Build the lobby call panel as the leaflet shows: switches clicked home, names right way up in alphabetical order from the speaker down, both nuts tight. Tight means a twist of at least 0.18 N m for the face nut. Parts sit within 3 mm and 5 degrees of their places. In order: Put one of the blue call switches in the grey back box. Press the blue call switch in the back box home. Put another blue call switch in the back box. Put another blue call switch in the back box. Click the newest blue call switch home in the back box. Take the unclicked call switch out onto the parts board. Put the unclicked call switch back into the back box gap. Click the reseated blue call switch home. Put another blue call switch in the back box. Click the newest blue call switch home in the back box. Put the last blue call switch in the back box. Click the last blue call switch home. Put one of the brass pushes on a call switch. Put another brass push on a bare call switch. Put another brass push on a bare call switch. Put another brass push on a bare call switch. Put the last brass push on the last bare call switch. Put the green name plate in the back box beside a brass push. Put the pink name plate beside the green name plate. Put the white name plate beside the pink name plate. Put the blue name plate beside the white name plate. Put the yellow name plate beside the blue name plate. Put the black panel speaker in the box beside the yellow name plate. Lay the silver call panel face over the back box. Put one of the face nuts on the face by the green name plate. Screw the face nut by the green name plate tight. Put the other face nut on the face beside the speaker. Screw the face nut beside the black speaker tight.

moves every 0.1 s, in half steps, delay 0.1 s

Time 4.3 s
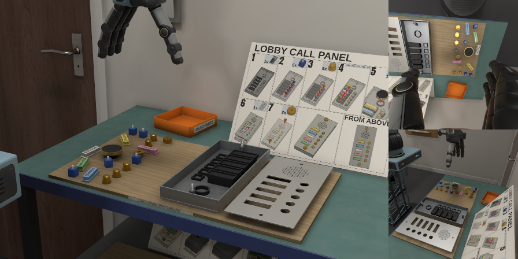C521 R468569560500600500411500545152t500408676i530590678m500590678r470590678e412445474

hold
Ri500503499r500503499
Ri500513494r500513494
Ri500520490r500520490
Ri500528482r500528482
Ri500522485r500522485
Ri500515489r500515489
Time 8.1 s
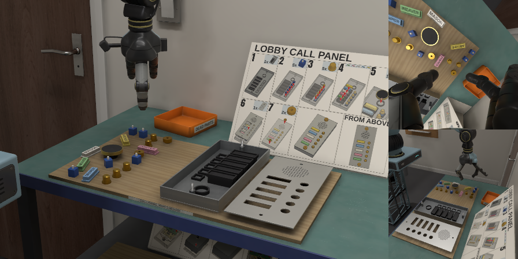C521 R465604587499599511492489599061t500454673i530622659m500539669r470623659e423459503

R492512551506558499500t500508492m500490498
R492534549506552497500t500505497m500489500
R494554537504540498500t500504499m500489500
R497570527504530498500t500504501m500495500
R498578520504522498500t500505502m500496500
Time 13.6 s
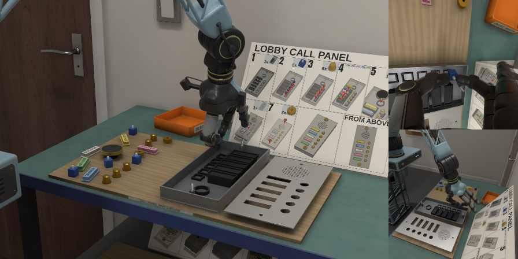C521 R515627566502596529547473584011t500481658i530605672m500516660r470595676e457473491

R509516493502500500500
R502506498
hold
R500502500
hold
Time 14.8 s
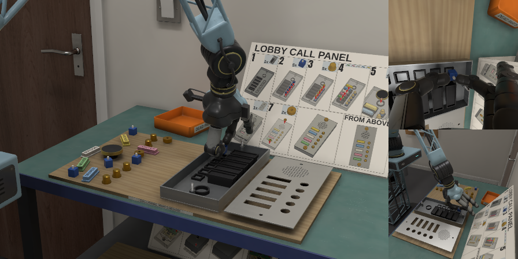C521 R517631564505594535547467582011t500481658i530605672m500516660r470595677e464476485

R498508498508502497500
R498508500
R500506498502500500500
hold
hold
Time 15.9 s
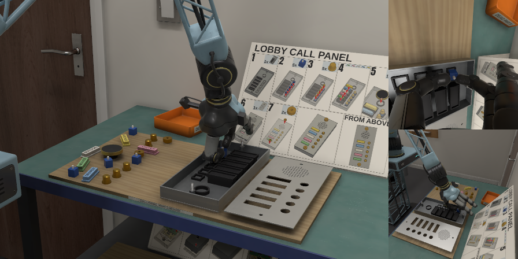C521 R517633563510589544547457577011t500482658i530605672m500516660r470595677e468477478

R495506507487500489500
R497504506489500489500
hold
hold
Rt500504498m500490495
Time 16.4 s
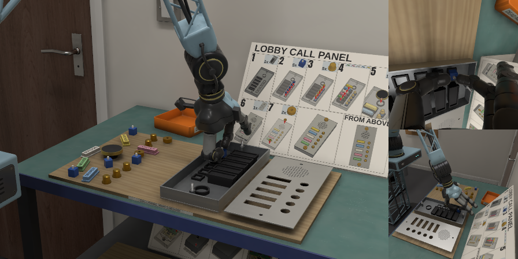C521 R516633563518592535544461581011t500483657i530605672m500517661r470595677e458474491

Rt500502499m500496498
Rt500499500m500501500
hold
Rt500498500m500501500
Rm500502500
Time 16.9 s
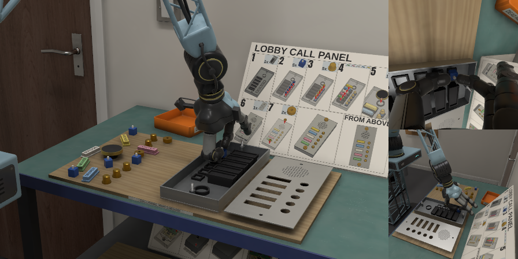C521 R516633563518592535544461581011t500483657i530605672m500517661r470595677e458474492

Rt500497501
Rt500497501
Rt500497501
R500496502498500500500t500497501
R500488504496500500500t500497501
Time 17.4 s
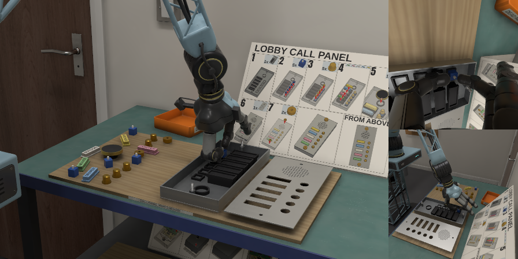C521 R516633563517592534544462581014t500481657i530605672m500519661r470595677e458474492

R503480510494498503500i500505497r500507497
R508476513492498503500t500500501i500510493r500517491
R513480525492500503500r500522486
R516488534492500503500i500513490m500500499r500519487
R516496532492500503500i500512490r500514489
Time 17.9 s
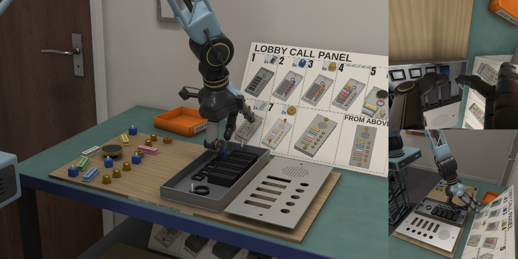C521 R518628568515595529544467584016t500479658i530611668m500519661r470612667e452473499

R513502525r500509493
R506506515498498500500i500505496r500505495
R503510506i500505496r500503497
R502514500r500502498
R500520500i500504496
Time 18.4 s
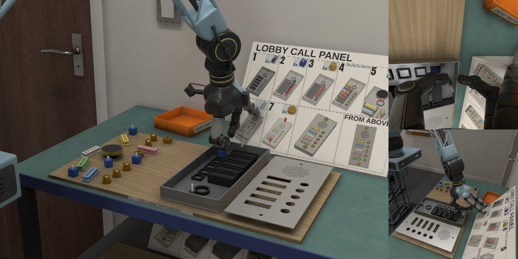C521 R521629572513596526543471585015t500480657i530622660m500519660r470621660e451476505

R500522500
R500522502t500497502r500505495
R500522502
Rt500495504r500502498
Rr500502498
Rt500494505
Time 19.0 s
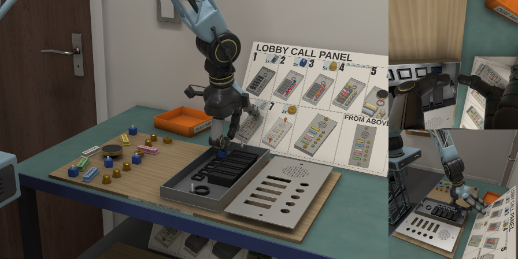C521 R520630572513596525544472585013t500482655i530624657m500519660r470625657e451477506

Rt500493506
Rr500501498
R500514502t500492507
R500508502t500492507r500503496
R496498500t500492506r500503496
R489486495t500493505r500504495
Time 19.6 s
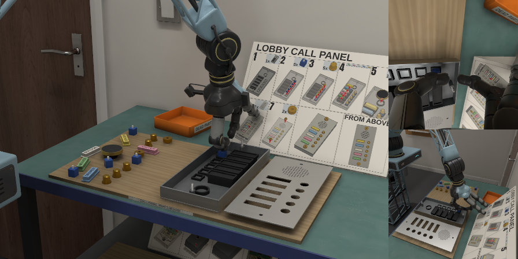C521 R521629572513596525544472585016t500479659i530624657m500519660r470622660e451477507

R468478486r500503496
R447476480500498500500t500499500r500503497
R424486473t500504496r500503497
R407496467496496502500t500505496r500503497
R399498461496496502500r500503497
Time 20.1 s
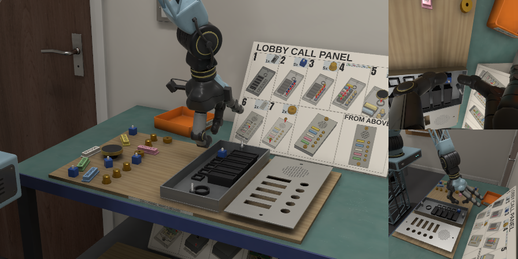C521 R507625567513596525543472586020t500476660i530624657m500519660r470620661e444469502

R397500460494496503500r500503497
R397502460494496503500r500503497
R399500461494496503500r500506495
R399500461496496502500
R399500461496496502500
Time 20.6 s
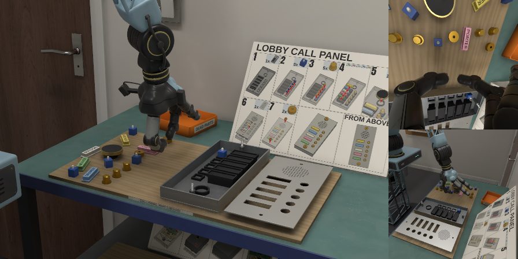C521 R479625557510597522540475588017t500478658i530624657m500519660r470619662e431460498

R399500460494496503500
R397500462494496503500
R397502462494496503500
R399502461494496503500
R401504463496496502500
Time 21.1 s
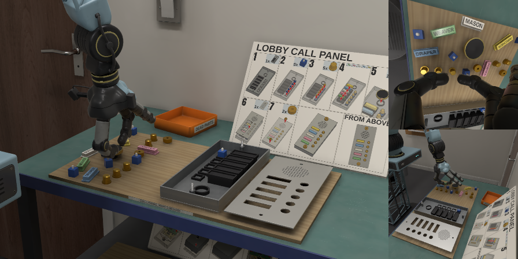C521 R450625547508598519537479591017t500479658i530624657m500519660r470624657e416453494

R405506465496496502500
R422514469
R443520478496498502500
R466520486
R485514494
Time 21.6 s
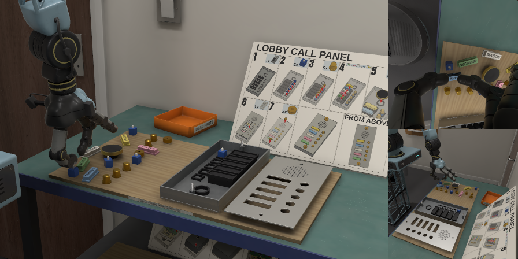C521 R429628540507598517535482592017t500479658i530624657m500519660r470624657e406451494

R494508499
hold
R500500500
hold
hold
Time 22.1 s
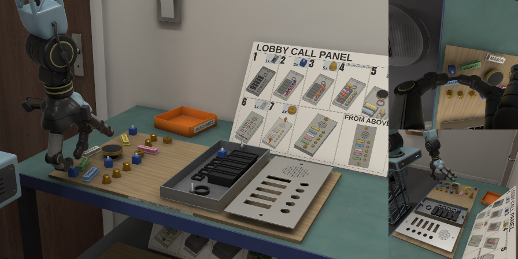C521 R428630539506598516535482592017t500479658i530624657m500519660r470624657e407451496

hold
R500504502
R500510502
R500516502
R500520502
R498520502
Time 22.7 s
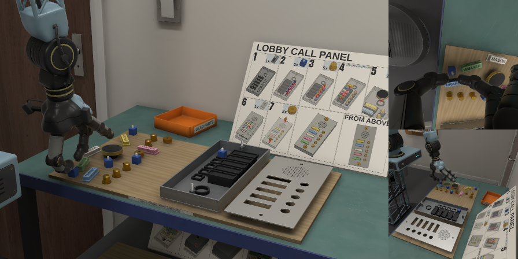C521 R428632540506598516535483592017t500479658i530624657m500519660r470624657e409453498

R498518500
R500514500
R500508498
R500504500
hold
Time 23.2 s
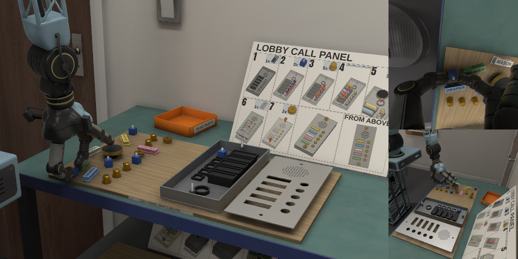C521 R428636540506598516535483592017t500479658i530624657m500519660r470624657e412455502

hold
Rt500502499m500499500
Rt500505499m500495500
hold
Rt500500499m500499500
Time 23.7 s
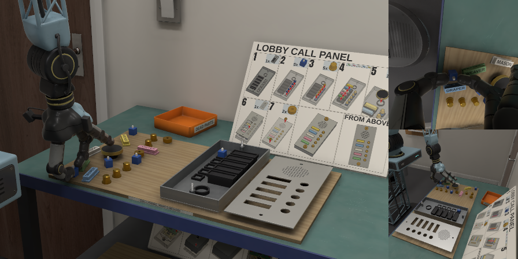C521 R427636540506598516535482592014t500480658i530624657m500518660r470624657e413456502

Rt500501499i500498502m500497498r500499501
Rt500503497i500494505m500493495r500495504
Rt500505497i500493506m500491495r500491507
R500494500i500492506r500492507
R502484500t500506498i500492506r500492506
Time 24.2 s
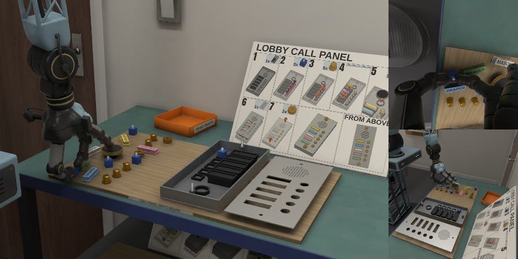C521 R427636540506598516535483592013t500480657i530619662m500517659r470618663e413456502

R512470501i500492506r500492506
R527458505t500506497i500492505r500492505
R550450510502502502500i500492505m500491497r500492505
R568450514504504504500i500492505r500492505e509482453
R589464518504504504500i500492505r500492505
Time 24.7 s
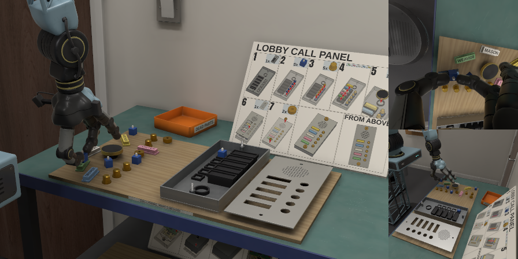C521 R435626541506598518536481592012t500481658i530607670m500516659r470607670e409451493

R597478523504504502500i500492505
R605492524504504502500i500493504
R607498524504504504500
R609500523506504503500
R609500523506504501500
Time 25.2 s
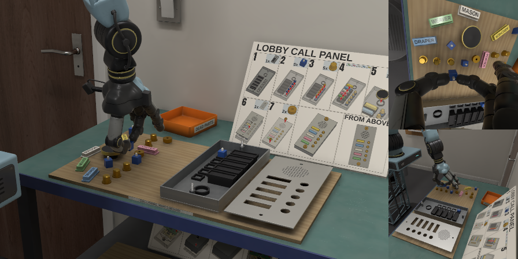C521 R463622547503598521540479589012t500481658i530598676m500516660r470600675e422452489

R609498521506506501500
R607498524506506501500
R607500524506504501500
R605504524506504501500
R599512521506506501500
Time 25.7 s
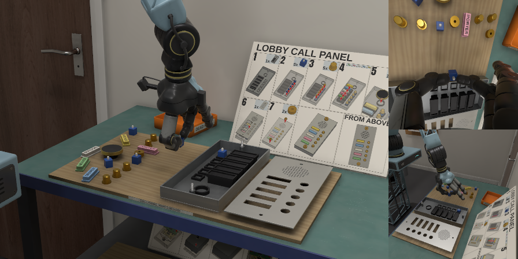C521 R493622552502597526544476587012t500481658i530597676m500516660r470600675e439460489

R589520518506506501500
R568528514e550538510
R548532511504502500500e540534511
R525526507
R510516503
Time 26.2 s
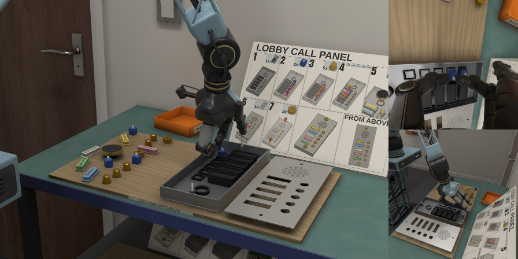C521 R512628556501596529547473584012t500481658i530597676m500516660r470600675e454470491

R502506500
hold
hold
hold
hold
hold
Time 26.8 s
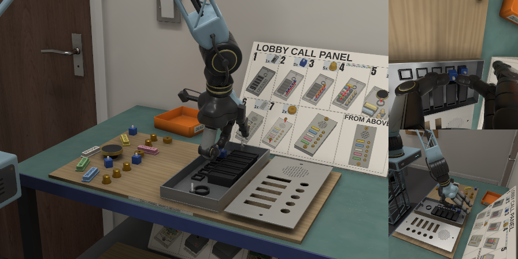C521 R513630556502595530547473584012t500481658i530597676m500516660r470600675e456472492

hold
R498506500506502497500
R496512498509504495500
R498510496508504497500
R498506498506502497500
R500506500
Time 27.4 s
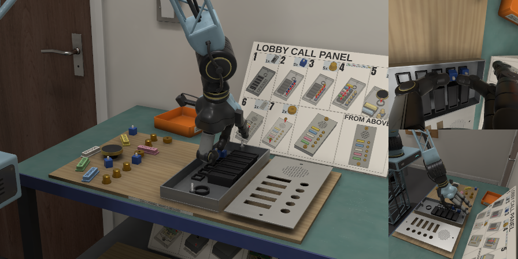C521 R513632556505594534548468581012t500481658i530597676m500516660r470600675e458472488

R500506500
hold
R500502500
R500502498
R502502496
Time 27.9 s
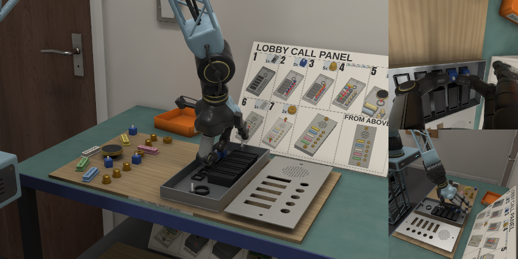C521 R513633556506593535548466581012t500481658i530597676m500516660r470600675e460473486

R502500496
R500500496498500500500
R498502500494500497500
R496504504489500491500
R495504505487500489500
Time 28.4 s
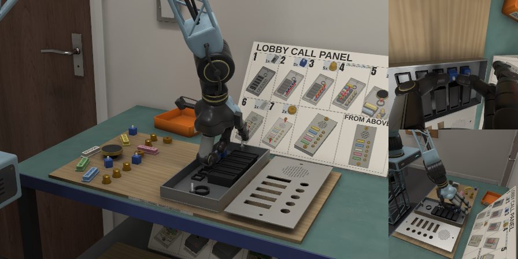C521 R513633555507594532547468582012t500481658i530597676m500516660r470600675e459473488

R497504506487500489500
R498504504491500491500
hold
hold
hold
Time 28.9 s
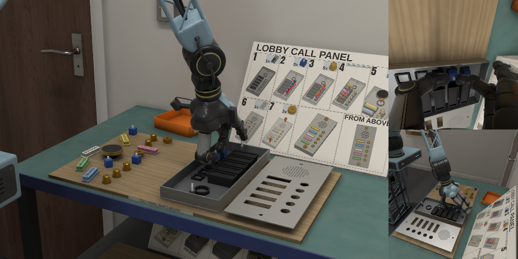C521 R512633556514596525546471584012t500481658i530597676m500516660r470600675e450472499

Rt500504498m500493497
Rt500502499m500498499
R498502500t500499500m500500501
R498494502m500501500
R500486504t500498500
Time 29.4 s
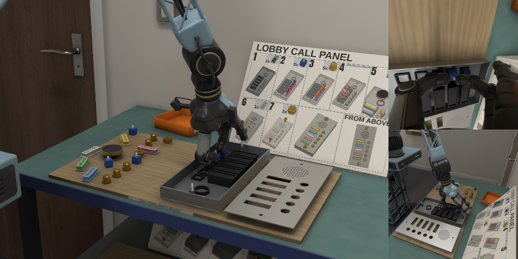C521 R512633556514596525545471584014t500480658i530597676m500518661r470600675e450472499

R505478507502498500500t500499500
R508476513i500506497r500506497
R513482525500498500500i500516491m500501500r500514491
R516490534i500516490r500517488
R514498531i500514491r500512491
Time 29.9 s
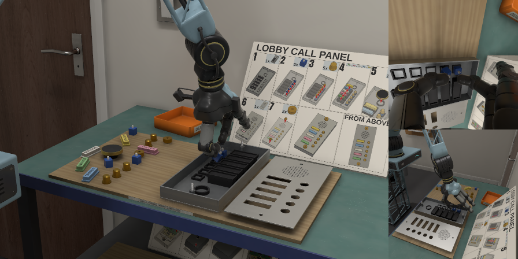C521 R514628560513596526544471585015t500479658i530607671m500518660r470608670e448470499

R511502523r500512491
R505506511i500508494r500509493
R502512504i500505496
R500516500i500505496r500503497
R502520500502498498500i500505495
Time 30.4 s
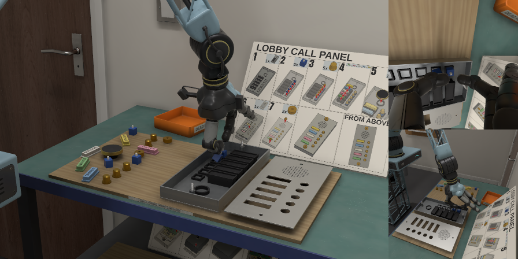C521 R516629564513596525544472585015t500480656i530618663m500519660r470624658e448473503

R502524502t500499503i500506494
R502526502t500497504r500503497
Rt500496505i500503497r500503497
Rt500494506i500503498
Rt500494507
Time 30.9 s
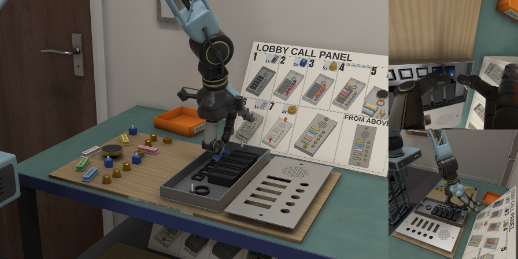C521 R516629564513596524544472585012t500483654i530618662m500519660r470621660e448473504

Rt500493507i500505496r500503497
R502522504t500492508i500504496
R502516504t500491508r500503497
R500510504t500491508i500502498r500503497
R494498501504502500500r500503497
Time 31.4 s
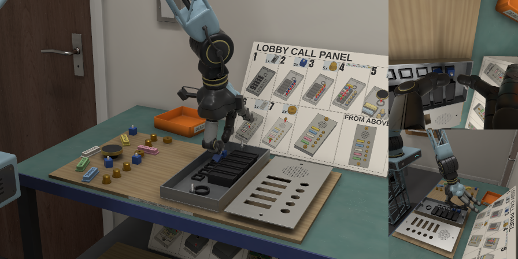C521 R516629564513596524544473586014t500481657i530621661m500519660r470619662e448473504

R479486496504506500500t500492506i500503497r500503497
R452480489502514500500i500505496r500506494
R426480485500522500500t500500499
R403488483496526500500t500504496e427462509
R393496480494530503500t500505495r500507494e426466507
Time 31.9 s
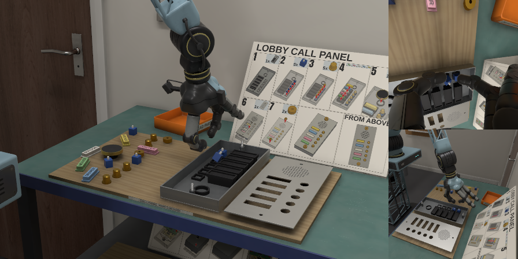C521 R504625562515596523555472579021t500474663i530623659m500519660r470618663e439467504

R389500479495532505500t500504496e428470504
R389500479495532505500t500503498r500503497e428474504
R391500481495532505500r500503497e428476506
R391500481495532505500e428480504
R391502481495532505500r500505496e432482504
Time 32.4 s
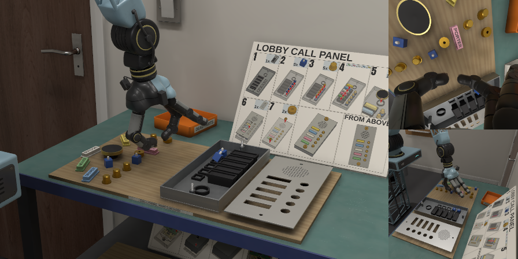C521 R477625558517597515575477562016t500479658i530623658m500519660r470621661e420459505

R391506479496532504500e436486503
R403512481496528504500e443492509
R422518487496522504500r500501499e453500516
R449520492496516504500
R473518495498508502500
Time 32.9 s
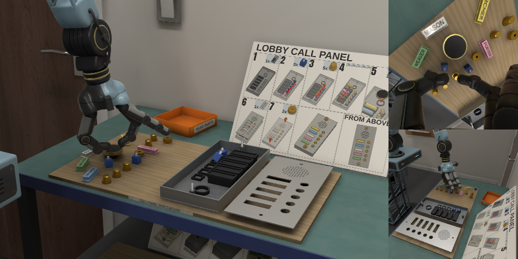C521 R450627553517598508590481540016t500479658i530623658m500519660r470625657e403456507

R490510497
hold
R500502500
hold
hold
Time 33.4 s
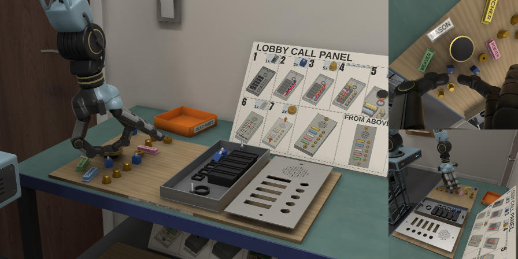C521 R446629553517598507591482537016t500479658i530623658m500519660r470625657e401457509

hold
R500504500500498500500
R498508500500496500500
R496514502500492500500
R496518502500492500500
R498520502500494500500
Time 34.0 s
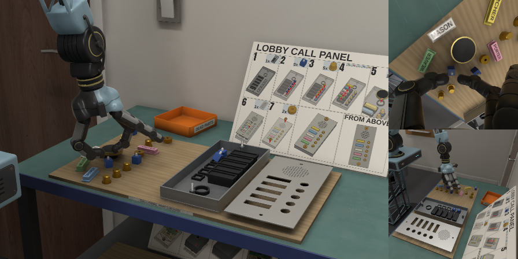C521 R446631553516598507590482539016t500479658i530623658m500519660r470625657e402458511

R500520500
R500514500
R500508500
hold
hold
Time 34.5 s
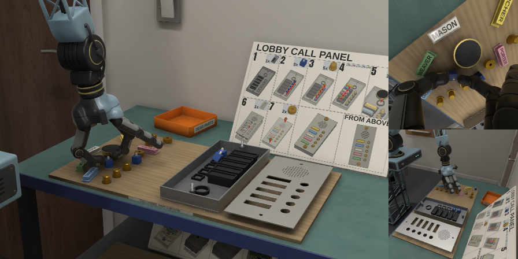C521 R446636553516598507589482542016t500479658i530623658m500519660r470625657e404461514

hold
Rt500504500i500501499m500497500
Rt500505500m500495500
hold
Rt500500499m500498499r500499501
R500502500t500502497i500499501m500494496r500496504
